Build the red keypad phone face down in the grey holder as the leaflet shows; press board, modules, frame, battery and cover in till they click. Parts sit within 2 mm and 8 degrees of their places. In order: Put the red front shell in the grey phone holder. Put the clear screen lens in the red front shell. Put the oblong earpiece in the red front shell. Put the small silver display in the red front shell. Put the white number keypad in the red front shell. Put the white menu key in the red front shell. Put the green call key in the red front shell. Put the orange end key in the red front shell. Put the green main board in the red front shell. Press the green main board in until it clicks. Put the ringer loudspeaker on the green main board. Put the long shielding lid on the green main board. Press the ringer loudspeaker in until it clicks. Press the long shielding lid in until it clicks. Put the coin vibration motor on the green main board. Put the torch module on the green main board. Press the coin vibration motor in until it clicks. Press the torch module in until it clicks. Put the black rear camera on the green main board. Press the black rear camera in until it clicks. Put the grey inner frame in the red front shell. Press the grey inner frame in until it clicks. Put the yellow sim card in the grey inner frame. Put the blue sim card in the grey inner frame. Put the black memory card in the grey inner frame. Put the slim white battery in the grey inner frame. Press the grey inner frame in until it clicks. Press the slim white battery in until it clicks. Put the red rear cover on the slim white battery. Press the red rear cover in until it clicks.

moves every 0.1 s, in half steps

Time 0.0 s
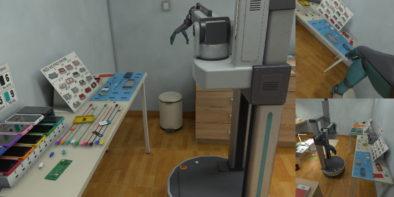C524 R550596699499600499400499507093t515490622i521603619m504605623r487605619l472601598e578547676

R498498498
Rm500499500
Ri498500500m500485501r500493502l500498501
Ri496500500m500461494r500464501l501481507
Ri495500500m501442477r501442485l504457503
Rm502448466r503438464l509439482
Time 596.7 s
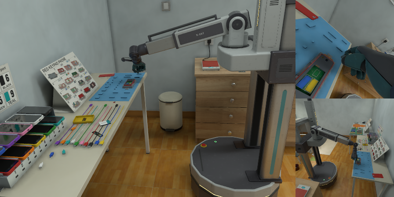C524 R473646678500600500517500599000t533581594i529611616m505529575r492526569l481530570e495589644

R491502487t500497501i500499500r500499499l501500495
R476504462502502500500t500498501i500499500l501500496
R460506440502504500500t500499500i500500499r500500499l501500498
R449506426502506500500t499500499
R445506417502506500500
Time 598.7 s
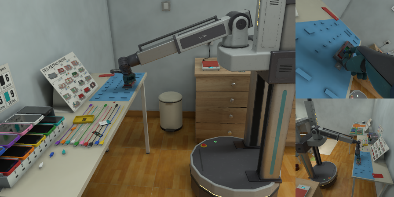C524 R456654647501600503510496599000t532579594i529610616m505529574r492526568l481529564e480598617

hold
R498498500
hold
R500498500
R503490507
R508474519
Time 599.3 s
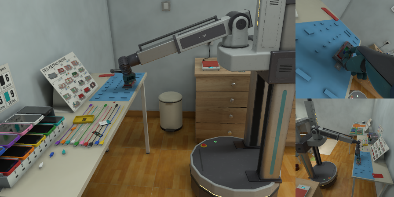C524 R456653647501600504510496599000t532579594i528610616m505529574r492526568l481529564e481597617

R518472539498500500500
R530480563
R535488577498500500500
R538490580498500500500
R537490578498500500500
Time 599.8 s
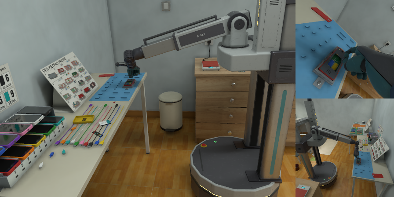C524 R464648664500600502510498599000t532579594i528610616m505529574r492526568l481529564e489592632

R535490575
R528492564500500500500
R521494547
R513496528500500500500
hold
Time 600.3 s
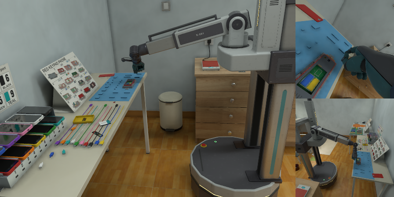C524 R471646678500600500510500600000t532579594i528610616m505529574r492526568l481529564e496589645

hold
hold
R493494475500492500500
R488488447500484500500
R485492421500476500500
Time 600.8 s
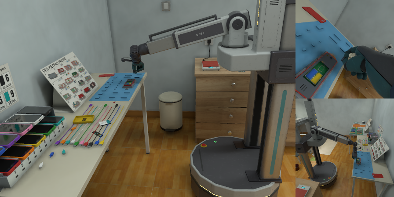C524 R470644673500600500504500600000t532579594i528610616m505529574r492526568l481529564e496588640

R482498408500470500500
R481500402500466500500
R479500400500466500500
R479500400500466500500
R481502400500466500500
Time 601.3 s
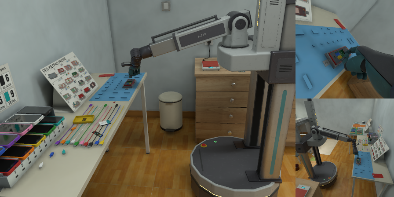C524 R465644646500600502473498596000t532579594i528610616m505529574r492526568l481529564e500588619

R481502400500466500500
R479500400500466500500
R479500400498468500500
R479500400498468500500
R481500402498466500500
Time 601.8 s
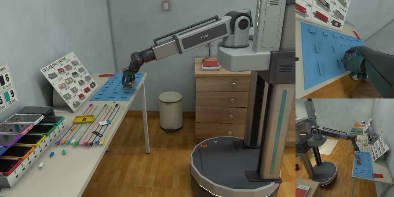C524 R460644618499600503445497583000t532579594i528610616m505529574r492526568l481529564e503588599

R481500402498466502500
R480504404498468502500
R482510414498470500500
R488524447498480500500
R494534481
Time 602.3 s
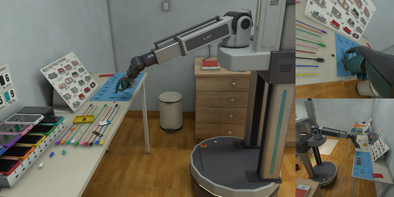C524 R456646595498600503424497565000t532579594i528610616m505529574r492526568l481529564e504590585

R500526498
hold
hold
hold
R498500502
R496504501
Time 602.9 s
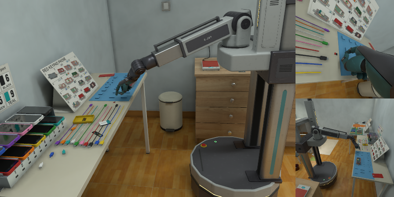C524 R456650594497600502424497565000t532579594i528610616m505529574r492526568l481529564e504593584

R488520488
R479536477
R479536477500498500500
R485528485
R493520493
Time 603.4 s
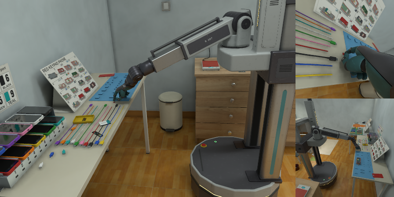C524 R452658590498600502424497565000t532579594i528610616m505529574r492526568l481529564e499600580

R496514501500498500500
R495506507500490500500
R492502512500480500500
R487500515500474500500i501500500
R483500518500468500500
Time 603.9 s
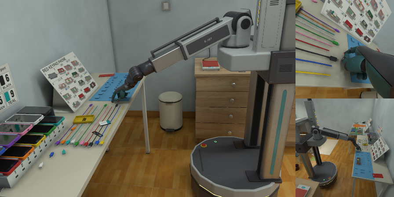C524 R449659592497600502414496551000t532579594i529611616m505529574r492526568l481529564e499601584

R479502518500466498500
R479502520498466498500
R489500516498466500500i500499500
R503500514500466500500
R514500512500466500500
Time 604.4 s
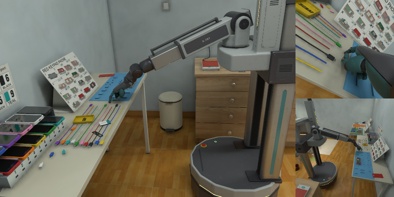C524 R447659595497600501402497521000t532579594i529611615m505529574r492526568l481529564e499601595

R520500510498468500500i500498501
R522500510500468498500
R523500512500466498500
R521502516500466500500
R520502521500466500500
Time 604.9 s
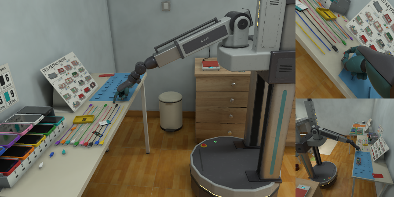C524 R453659598496600500401496489000t532579594i529610616m505529574r492526568l481529564e505601606

R518500521500468498500
R516500519500470498500
R511502514500476498500
R508502509500482498500
R503500506500490500500
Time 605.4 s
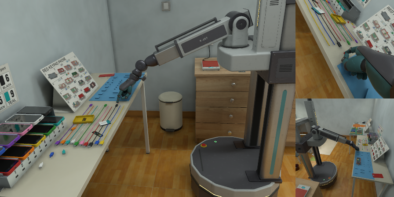C524 R457658602497600499406497467000t532579594i529610616m505529574r492526568l481529564e506600615

hold
R500500502
hold
R498498500
R498498500
Ri500501500
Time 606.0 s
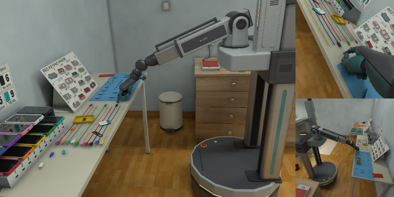C524 R457658602497600499406497466000t532579594i529609616m505529574r492526568l481529564e507600615

R500496502
R498482509
R493470518
R489468529
R488474533
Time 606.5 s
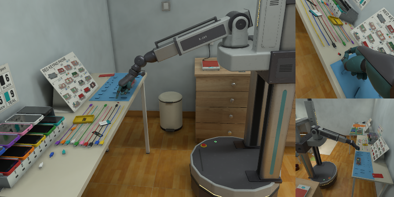C524 R456652606497600499406497466000t532579594i529611616m505529574r492526568l481529564e506595618

R492486522
R496496509
hold
hold
R500474500500502500500
R502452500500508500500
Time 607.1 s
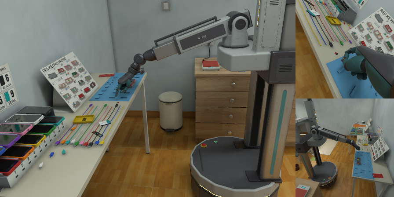C524 R455649608497600499406496467000t532579594i529611616m505529574r492526568l481529564e505592620

R509464494498518500500
R514486489498526500500
R518502486500530498500
R516512489500528500500
R509524492500516500500
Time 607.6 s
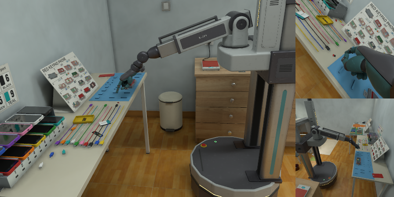C524 R459645605497600499401497489000t532579594i529611616m505529574r492526568l481529564e511589613

R502532498500506500500
R498524500
R498508502
R500500502
hold
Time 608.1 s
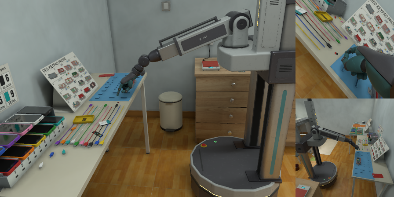C524 R459650605497600499400497492000t532579594i529611616m505529574r492526568l481529564e512593612

R500502498
R501520484
R502536469
R503536471
R501526482
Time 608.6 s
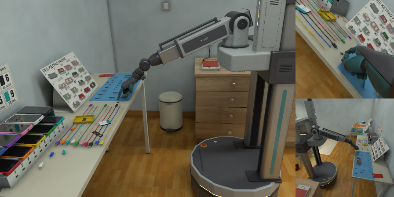C524 R460656600497600499400497492000t532579594i529611616m505529574r492526568l481529564e512597608

R500520490
R500514498500498500500
R504506509500490500500
R509502517500480500500i500501499
R514500520500472498500i500501499
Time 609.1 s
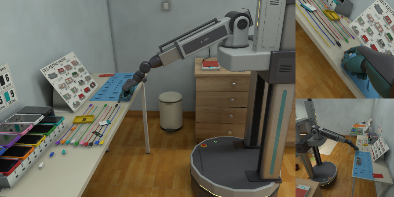C524 R461659600496600499401496484000t532579594i529611615m505529574r492526568l481529564e512600610

R514500522500466498500
R509500515500466500500i500498501
R501500506500466500500
R497500496500466500500
R495500493500466500500
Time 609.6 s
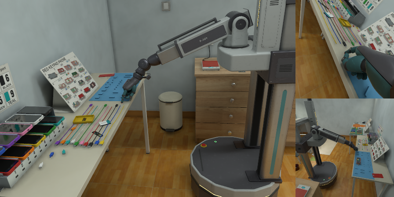C524 R463658602497600499411496454000t532579594i529611616m505529574r492526568l481529564e510600618

R494500491500464498500
R492500491500464498500
R493500495500466498500
R496502503500466498500
R501502514498466498500
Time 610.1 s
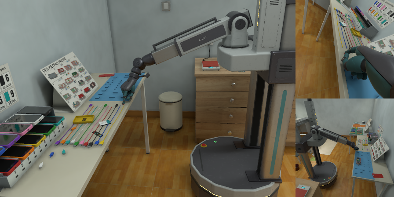C524 R462658600498600498432497427000t532579594i529611616m505529574r492526568l481529564e502600623

R504500522498466498500
R503500524500468500500
R502500520500470500500
R501500516500474498500
R500502512500482498500
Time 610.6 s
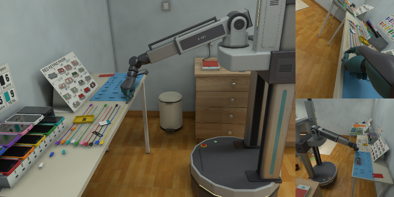C524 R463658605498600497456496410000t532579594i529610616m505529574r492526568l481529564e495601631

hold
R500500502
R500498500
hold
hold
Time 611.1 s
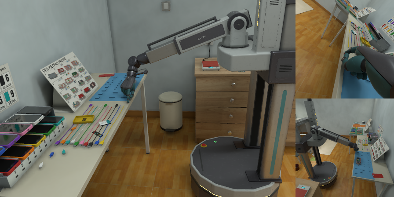C524 R463658606499600497459496409000t532579594i529610616m505529574r492526568l481529564e494601632

R498498502
R498498502500498500500
R498496502
R493482503
R485470507
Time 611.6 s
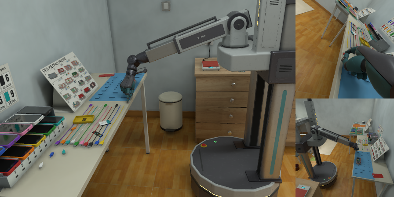C524 R462655607499600497460497408000t532579594i529610616m505529574r492526568l481529564e494599632

R474468511
R468474514
R478486510
hold
hold
hold
